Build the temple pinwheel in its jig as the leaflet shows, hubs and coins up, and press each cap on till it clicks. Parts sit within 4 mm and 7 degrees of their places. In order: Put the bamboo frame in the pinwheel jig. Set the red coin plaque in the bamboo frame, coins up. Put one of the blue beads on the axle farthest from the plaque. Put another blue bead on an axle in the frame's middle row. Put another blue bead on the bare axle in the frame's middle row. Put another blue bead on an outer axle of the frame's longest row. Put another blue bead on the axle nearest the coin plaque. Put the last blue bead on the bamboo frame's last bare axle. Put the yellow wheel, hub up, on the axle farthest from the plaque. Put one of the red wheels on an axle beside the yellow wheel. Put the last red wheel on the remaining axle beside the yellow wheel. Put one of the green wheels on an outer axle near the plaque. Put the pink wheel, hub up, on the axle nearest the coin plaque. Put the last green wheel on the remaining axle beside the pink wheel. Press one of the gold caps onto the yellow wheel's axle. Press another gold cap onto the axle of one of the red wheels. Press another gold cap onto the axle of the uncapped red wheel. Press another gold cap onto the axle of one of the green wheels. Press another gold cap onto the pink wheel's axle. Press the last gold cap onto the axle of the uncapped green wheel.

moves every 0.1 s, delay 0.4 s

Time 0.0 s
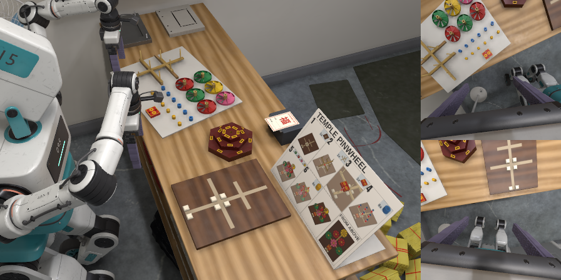C547 R436735462500600500506500400128e427681388 L409729560500600500506500400128e338682574

hold
L500500501
L501500504499499499500
L503499509499498497500
L505498514498496496500
L507498520497495494500
L508500526497493493500
L509501531496492492500
L509503536496492492500
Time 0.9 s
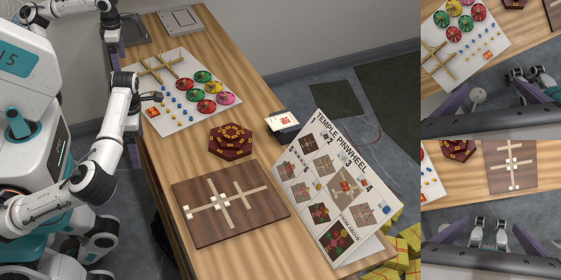C547 R436735462500600500506500400128e427681388 L409729562502600500507499400128e337683575

L510506540496491492500e498523509
L510510543495490492500e501527510
L510515545495490493500e503528509
L511520545496490494500e507528509
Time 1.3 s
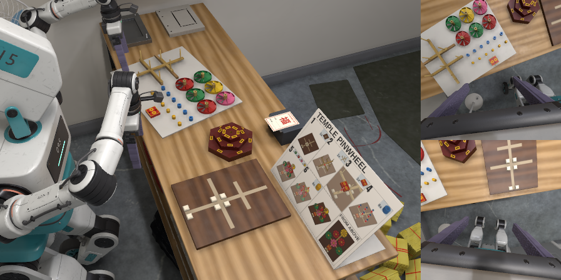C547 R436735462500600500506500400128e427681388 L413728573513599494517492402128e335690578

L512524544497491495500e511528509
L513527542497491496500e515526508
L514529540498492498500e519524507
L515530536499493500500e523521506
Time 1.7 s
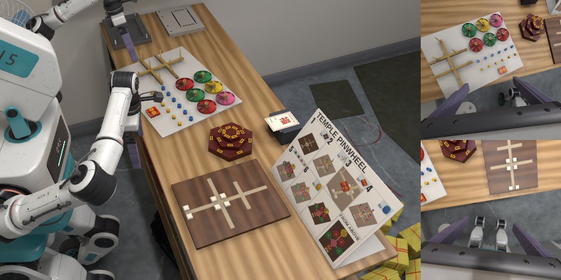C547 R436735462500600500506500400128e427681388 L417732591525596489529481406128e335701582

L516529532500494501500e525516505
L516527530502495502500
L516522528504496503500
L514518525505497504500e528506500
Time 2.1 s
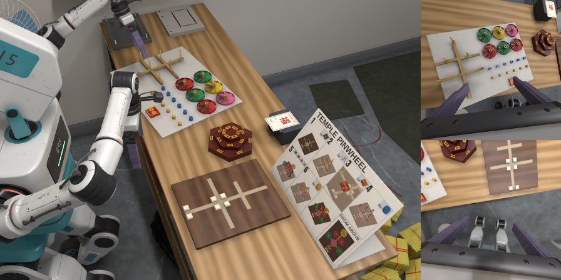C547 R436735462500600500506500400128e427681388 L423744610533594487539474412128e342713586

Re500498500 L513512523505497504500e525497499
L511506522506497504500e523492497
L509501525508497505500e525490496
L507497522508497505500e523489497
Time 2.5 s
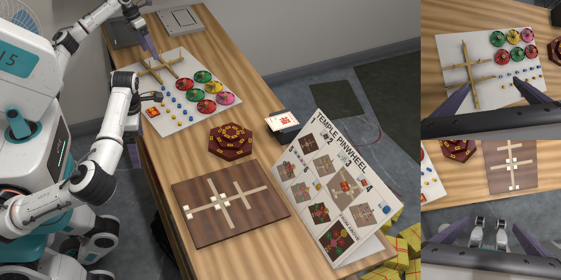C547 R436735462500600500506500400128e427681388 L430755623531595490546476415128e354719587

L503494519508498504500e517491498
L501492516507498504500e514492497
L500492514506498503500e509492497
L500493511505498502500e507491499
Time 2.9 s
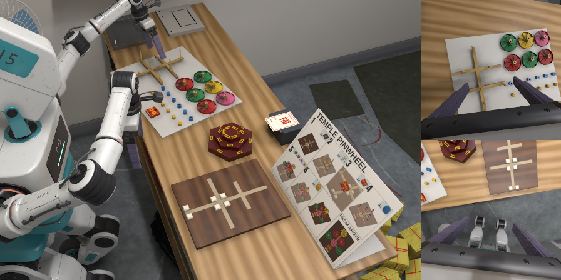C547 R436735462500600500506500400128e427680388 L434759632525597498551485415128e365717586

L499494508503499502500
L499496505502500501500
hold
hold
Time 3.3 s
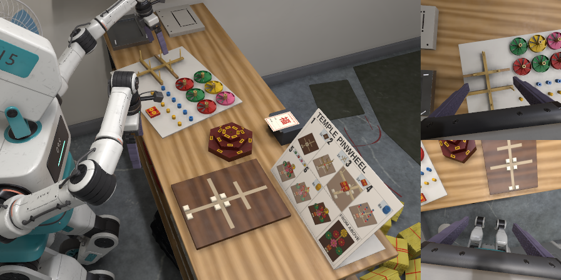C547 R436735462500600500506500400128e427681388 L435756639519598508554496416128e371714584

hold
L501506500500499500460
L500514500500499500460
L500525500500500500460
